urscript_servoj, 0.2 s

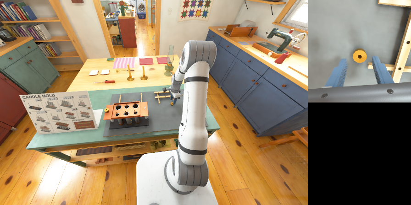R joints 10 38 106 0 36 -111, 578 -92 70, 0 0 -100, 98 18 0, 46. Torso joints 511. Base. Head -7 49. Camera 1 141 739, 65 -8 -75, -12 -99 0
servoj([0.1767, 0.6709, 1.8450, 0.0002, 0.6233, -1.9300])
rq_move(147)
set_torso([0.511])
set_base([0.000, 0.000, 0.0000])
set_head([-0.1221, 0.8549])

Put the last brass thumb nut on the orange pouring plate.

servoj([0.1767, 0.6955, 1.8432, 0.0002, 0.6010, -1.9290])
set_base([0.000, 0.000, 0.0005])
set_head([-0.1202, 0.8549])
